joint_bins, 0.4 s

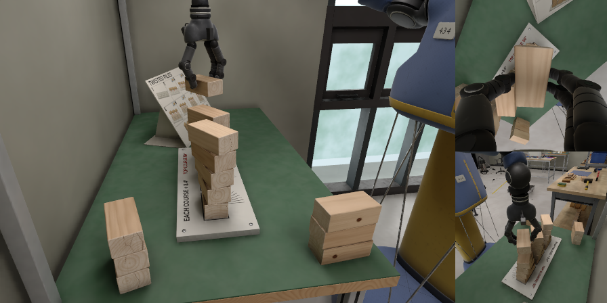R joints 124 47 -124 106 -76 20 -60, 744 -352 301, -1 0 -100, -91 -41 1, 55, tips 0 -39 176, 15 39 178, -15 39 178. Torso joints 644. Base. Camera 961 539 486, -29 -86 -43, -95 32 0

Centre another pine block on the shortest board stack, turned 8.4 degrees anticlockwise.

127 129 128 128 128 127 129 66 128 128 128 128 128 128 128 128 128 128 128 128 128
